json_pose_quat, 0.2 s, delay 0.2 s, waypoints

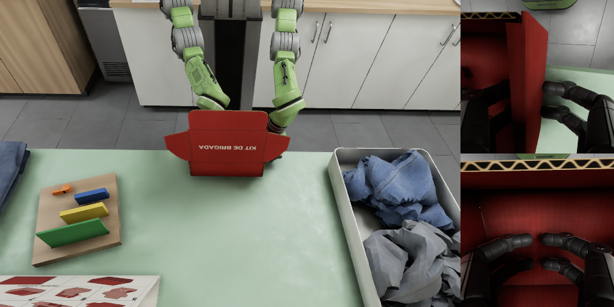R 534 -55 804, 0 0 -100, 0 100 0, 9, tips 18 -13 130, 18 12 130, -18 12 130, -18 -12 130. L 537 100 813, 0 -23 -97, -1 97 -23, 9, tips 18 13 126, 18 -12 126, -18 -11 128, -18 12 127. Base. Camera 1146 -26 1590, -62 3 -78, 1 100 3
{"right": {"position": [0.534, -0.055, 0.804], "rotation": [0.000, 0.001, 1.000, 0.000], "gripper": 0.009, "thumb": [0.018, -0.013, 0.130], "index": [0.018, 0.012, 0.130], "middle": [-0.018, 0.012, 0.130], "ring": [-0.018, -0.012, 0.130]}, "left": {"position": [0.537, 0.100, 0.813], "rotation": [0.002, 0.006, -0.993, 0.116], "gripper": 0.009, "thumb": [0.018, 0.013, 0.126], "index": [0.018, -0.012, 0.126], "middle": [-0.018, -0.011, 0.128], "ring": [-0.018, 0.012, 0.127]}, "base": [0.000, 0.000, 0.000]}

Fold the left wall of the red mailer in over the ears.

{"right": {"position": [0.588, -0.056, 0.877], "rotation": [-0.001, 0.004, 1.000, 0.001], "gripper": 0.011, "thumb": [0.018, -0.014, 0.130], "index": [0.018, 0.013, 0.131], "middle": [-0.018, 0.014, 0.131], "ring": [-0.018, -0.014, 0.131]}, "left": {"position": [0.592, 0.100, 0.813], "rotation": [0.002, 0.004, -0.993, 0.114], "gripper": 0.010, "thumb": [0.018, 0.014, 0.127], "index": [0.018, -0.011, 0.126], "middle": [-0.018, -0.007, 0.125], "ring": [-0.018, 0.009, 0.126]}}
